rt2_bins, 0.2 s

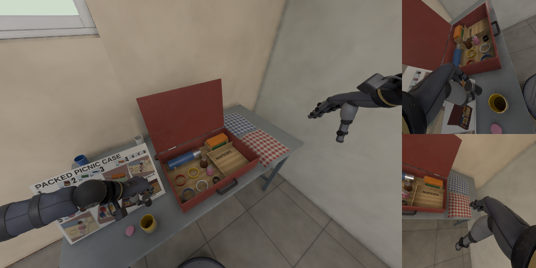R 449 -414 469, 0 0 -100, 100 0 0, 96, tips 15 -12 123, 21 106 124, 4 106 125, -13 107 122, -28 104 102. L 380 211 168, -4 -2 -100, -78 62 2, 13, tips 15 -28 124, 15 -67 125, 7 -44 63, -10 -42 56, -22 -42 51. Base. Head -3 42. Camera 134 -4 733, 75 -4 -67, -5 -100 0

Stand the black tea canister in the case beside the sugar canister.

0 128 128 128 128 128 128 0 128 128 128 128 128 128 128 128 128 128 128 128 128 128 128 142 96 134 128 128 127 255 128 128 128 128 128 128 128 128 128 128 128 128 128 128 128 128 128 128 128 128
